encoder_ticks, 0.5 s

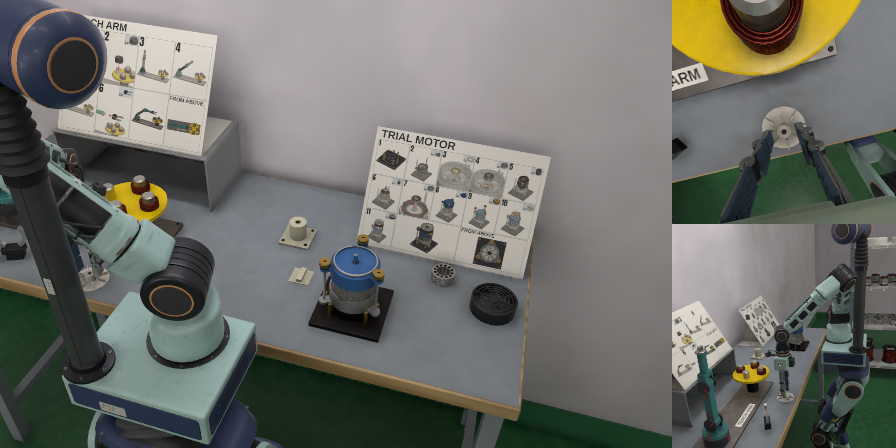R joints -105 45 -56 116 52 47 18, 238 380 47, 1 0 -100, 1 -100 0, 40. Torso joints 384. Base. Camera -639 -455 1057, 75 21 -63, 29 -96 3
849,2565,1416,3372,2645,2585,2251,40,384,0,0,2048

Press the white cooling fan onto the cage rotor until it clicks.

864,2577,1438,3374,2663,2567,2238,40,384,0,0,2048
